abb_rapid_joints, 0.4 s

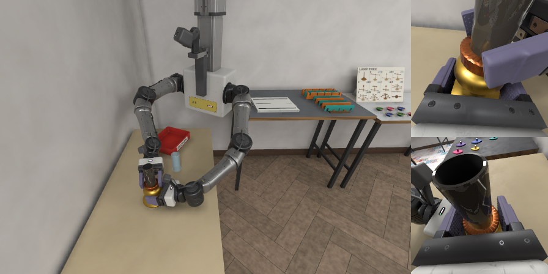R joints 98 -5 -123 54 10 -13 -68, 749 156 98, 74 60 -30, 63 -78 0, 59. L joints 70 26 -72 43 -25 56 -92, 744 155 42, 31 -94 -16, -95 -31 0, 75. Torso joints 187. Camera 1109 610 679, -72 -41 -56, -50 87 0
T_ROB_R: MoveAbsJ [97.5,-5.5,-123.0,54.1,10.2,-13.2,-68.2], vmax, fine, tool0;
T_ROB_R: g_MoveTo 58.8;
T_ROB_L: MoveAbsJ [70.5,26.3,-72.1,43.3,-25.1,55.9,-91.9], vmax, fine, tool0;
T_ROB_L: g_MoveTo 74.6;
Set_torso [187.2];

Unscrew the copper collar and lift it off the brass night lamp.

T_ROB_R: MoveAbsJ [91.2,-3.0,-111.6,45.0,-1.3,10.6,-74.9], vmax, fine, tool0;
T_ROB_R: g_MoveTo 46.0;
T_ROB_L: MoveAbsJ [70.5,26.0,-72.0,42.6,-25.0,56.8,-92.3], vmax, fine, tool0;
T_ROB_L: g_MoveTo 62.0;
